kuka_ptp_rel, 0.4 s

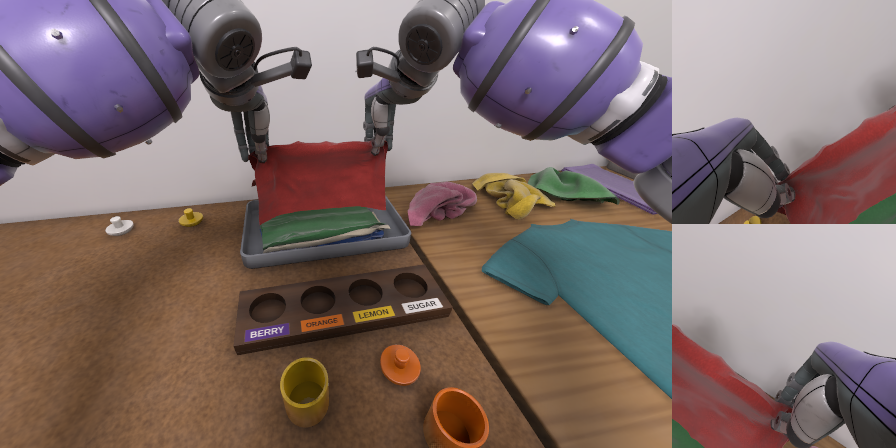R joints 132 42 -74 88 62 -78 45, 677 -184 192, 14 0 -99, 99 0 14, 0, tips 16 40 123, 22 51 125, 5 46 125, -13 47 121. L joints 133 18 -75 80 54 -85 58, 676 18 193, 14 0 -99, -99 0 -14, 0, tips 15 -45 123, 20 -56 126, 2 -50 125, -13 -47 121. Torso joints 267. Base. Head -11 35. Camera 213 -17 365, 80 -16 -58, -20 -98 0

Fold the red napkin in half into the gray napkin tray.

R: PTP_REL {A1 -1.49, A2 0.45, A3 -0.15, A4 1.10, A5 -4.65, A6 4.05, A7 1.62}
L: PTP_REL {A1 -0.85, A2 0.51, A3 -0.82, A4 1.04, A5 -4.49, A6 3.11, A7 1.53}
L: GRIP(0.5)
